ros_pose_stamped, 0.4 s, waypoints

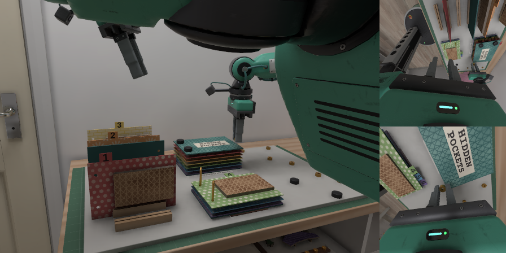R 593 -64 964, -1 1 -100, 97 -24 -1, 16. L 437 263 1176, -14 -34 -93, 92 -40 1, 28. Base. Camera -116 355 1211, 91 -33 -26, -34 -94 2
right_pose: {position: {x: 0.5932, y: -0.0640, z: 0.9636}, orientation: {x: -0.786, y: -0.618, z: 0.001, w: 0.004}}
right_gripper: {position: 0.0158}
left_pose: {position: {x: 0.4368, y: 0.2631, z: 1.1759}, orientation: {x: 0.823, y: 0.536, z: -0.156, w: 0.107}}
left_gripper: {position: 0.0278}
base: {forward: 0.0000, left: 0.0000, turn_left: 0.000}

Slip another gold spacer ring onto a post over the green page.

right_pose: {position: {x: 0.4953, y: 0.0630, z: 0.9912}, orientation: {x: -0.916, y: -0.401, z: 0.004, w: 0.002}}
right_gripper: {position: 0.0117}
left_pose: {position: {x: 0.4369, y: 0.2634, z: 1.1758}, orientation: {x: 0.823, y: 0.536, z: -0.155, w: 0.107}}
